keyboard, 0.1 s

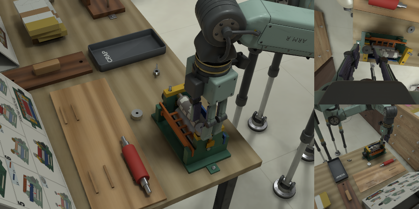R 107 602 540, 0 100 0, -55 0 84, 40. Camera 1514, 2 72 70, 100 -2 0

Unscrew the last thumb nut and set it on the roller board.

> f3
